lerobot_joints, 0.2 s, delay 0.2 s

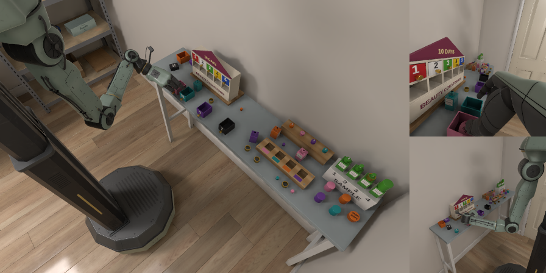R joints -35 3 99 -62 -100 117, 548 64 71, 54 -22 -81, 2 -96 27, 38, tips 20 17 149, 20 96 150, 8 52 89, -14 48 79. Torso joints 689. Base. Camera 72 -767 1008, 34 44 -83, 77 -63 -2
{"j1.pos": -35.3, "j2.pos": 2.8, "j3.pos": 99.4, "j4.pos": -62.3, "j5.pos": -100.2, "j6.pos": 117.5, "grip.pos": 33, "thumb_x.pos": 19.9, "thumb_y.pos": 16.5, "thumb_z.pos": 148.8, "index_x.pos": 19.9, "index_y.pos": 95.5, "index_z.pos": 150.3, "middle_x.pos": 8.3, "middle_y.pos": 52.4, "middle_z.pos": 89.1, "ring_x.pos": -13.8, "ring_y.pos": 48.1, "ring_z.pos": 79.2, "t1.pos": 689.3, "forward.pos": 0.0, "left.pos": 0.0, "turn_left.pos": 0.0}

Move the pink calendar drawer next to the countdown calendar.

{"j1.pos": -35.8, "j2.pos": 2.4, "j3.pos": 97.2, "j4.pos": -62.0, "j5.pos": -99.4, "j6.pos": 120.0, "grip.pos": 33, "thumb_x.pos": 19.9, "thumb_y.pos": 16.9, "thumb_z.pos": 148.8, "index_x.pos": 20.0, "index_y.pos": 95.7, "index_z.pos": 150.3, "middle_x.pos": 8.4, "middle_y.pos": 52.5, "middle_z.pos": 88.8, "ring_x.pos": -13.8, "ring_y.pos": 48.7, "ring_z.pos": 78.9, "t1.pos": 689.3, "forward.pos": 0.0, "left.pos": 0.0, "turn_left.pos": 0.0}
